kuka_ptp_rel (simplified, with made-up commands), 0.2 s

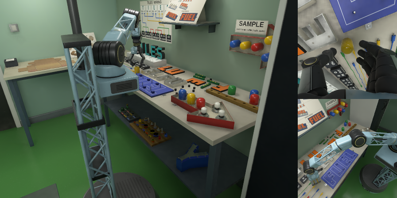R joints -54 68 17 50 -14 56 -97, 500 833 106, 0 13 -99, -96 27 3, 65, tips 0 -45 176, 30 43 178, 0 43 178, -30 42 178. Torso joints 699. Camera -162 -1074 630, 34 84 -42, 92 -39 -4

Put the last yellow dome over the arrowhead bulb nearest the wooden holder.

PTP_REL {A1 -0.27, A2 1.28, A3 0.21, A4 -1.96, A5 -0.07, A6 0.72, A7 -0.79}
